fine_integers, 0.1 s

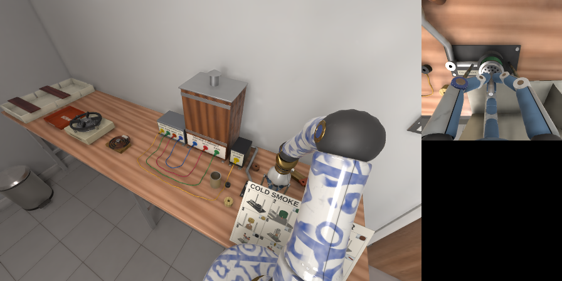R 473 -97 901, 2 0 -100, -82 -57 -1, 4, tips 0 -11 146, 9 5 146, -8 4 146. Base. Camera 23 156 1609, 73 4 -69, 6 -100 0
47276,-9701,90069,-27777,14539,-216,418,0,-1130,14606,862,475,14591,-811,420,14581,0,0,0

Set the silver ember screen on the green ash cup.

47267,-9684,90078,-27780,14532,-219,460,0,-1230,14606,984,482,14597,-914,423,14584,6,1,-1
